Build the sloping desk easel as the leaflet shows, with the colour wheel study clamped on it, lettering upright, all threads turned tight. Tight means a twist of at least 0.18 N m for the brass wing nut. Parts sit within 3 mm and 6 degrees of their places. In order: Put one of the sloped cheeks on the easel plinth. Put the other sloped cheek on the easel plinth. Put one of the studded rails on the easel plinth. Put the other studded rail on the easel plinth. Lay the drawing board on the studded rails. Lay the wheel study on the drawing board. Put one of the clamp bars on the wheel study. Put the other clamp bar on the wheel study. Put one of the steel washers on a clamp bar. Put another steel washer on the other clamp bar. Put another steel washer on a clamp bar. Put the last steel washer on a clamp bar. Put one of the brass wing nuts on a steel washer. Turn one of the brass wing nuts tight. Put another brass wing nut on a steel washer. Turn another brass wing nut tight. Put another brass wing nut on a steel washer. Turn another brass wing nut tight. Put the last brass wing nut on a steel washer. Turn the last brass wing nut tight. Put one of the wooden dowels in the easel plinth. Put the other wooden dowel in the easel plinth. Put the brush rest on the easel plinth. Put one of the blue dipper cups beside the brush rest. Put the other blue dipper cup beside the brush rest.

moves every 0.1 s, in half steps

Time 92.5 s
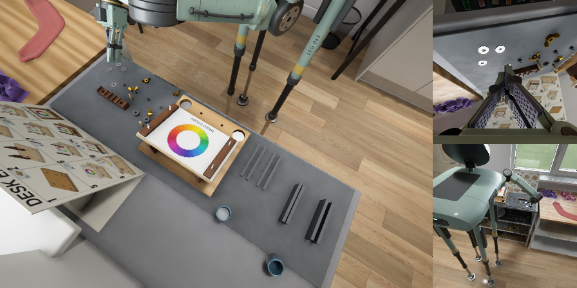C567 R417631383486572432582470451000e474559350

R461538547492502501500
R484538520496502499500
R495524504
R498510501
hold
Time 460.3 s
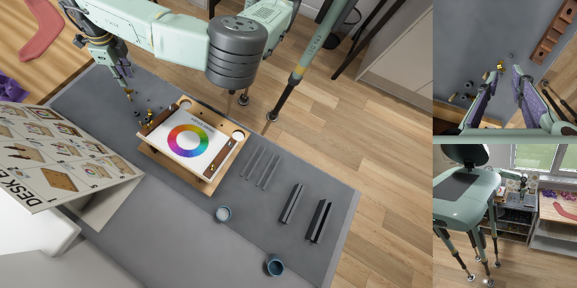C567 R432629359500600500502500600026e511561316

R493500485500426500500
R497516491500456500500
R499528498500482500500
R500524500
hold
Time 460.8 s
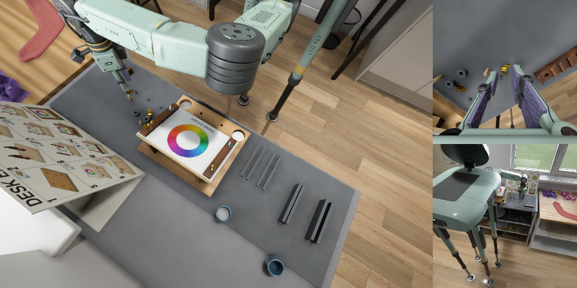C567 R431632357500600500467500594026e511563316

hold
hold
R500518500500504500500
R499536498500508500500
R499544498
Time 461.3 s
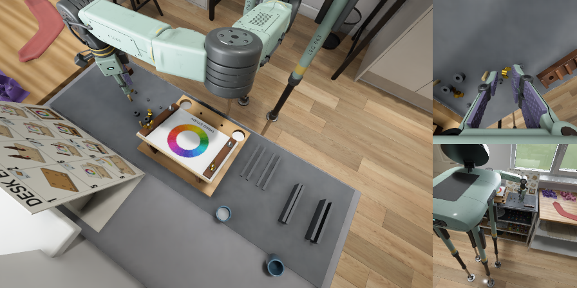C567 R431637357500600500470500595026e511565315

R500536500
R501522502
hold
hold
R500500500500500500485
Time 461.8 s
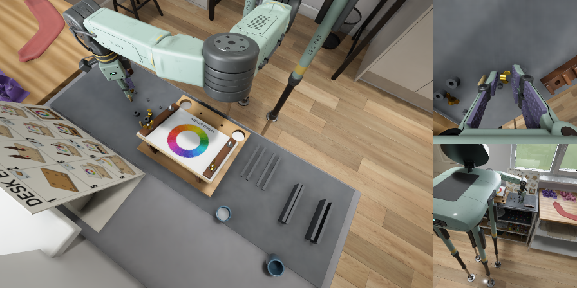C567 R431641357500600500470500595026e510568315

hold
hold
hold
hold
hold
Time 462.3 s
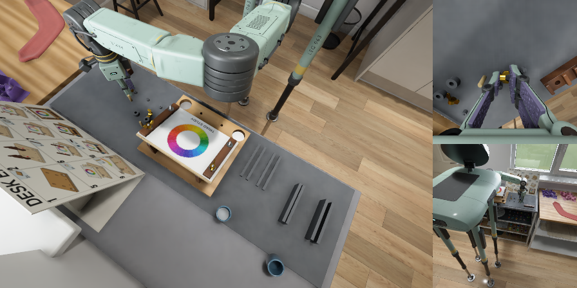C567 R431641357500600500470500595016e510568315

R500498500500500500493
R500488500500500500504
R499476498
R491470492
R482474485
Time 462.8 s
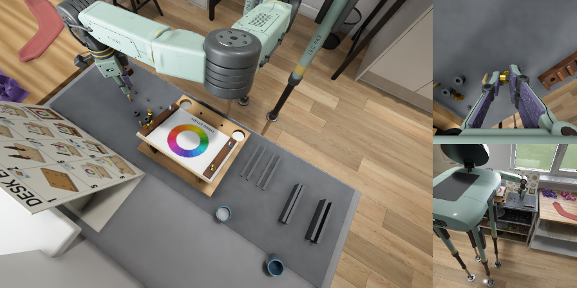C567 R430636356500600500470500595016e510566315

R471488476
R468504473
R474518479
R484528489498500501500
R492524496
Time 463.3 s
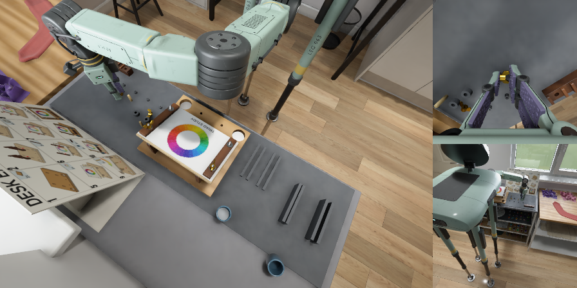C567 R424639351500600500470500595016e507568316

R497518499
R502510499
hold
R500500500
hold
R500500500500500500510
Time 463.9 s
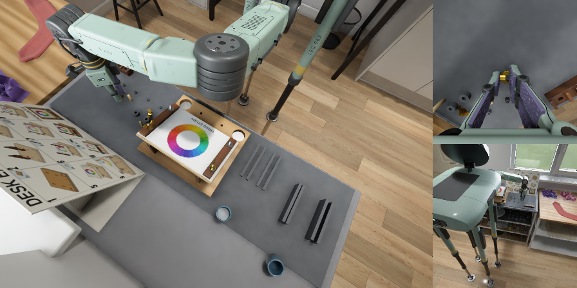C567 R424641351500600500470500595016e506569316

hold
hold
hold
hold
hold
R500482500500502500516
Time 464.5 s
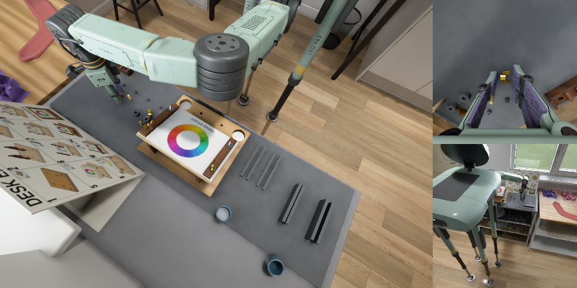C567 R424641351500600500470500595026e506569316

R498466501500506500500
R498466501500528500500
R498476501500554500500
R500480500500578500500
R501482502499592498500
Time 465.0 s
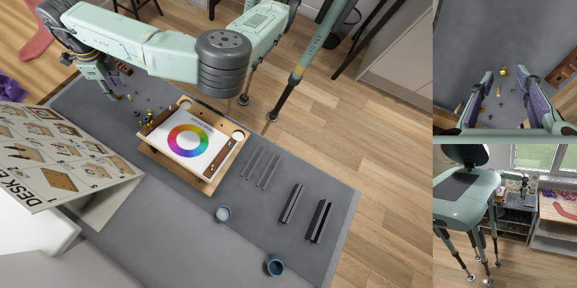C567 R424634351500600500505500600042e507568316

R499482504500600500500
R498484507502602499500
R498484507502602499500
R498484507500598500500
R498490507500588500500
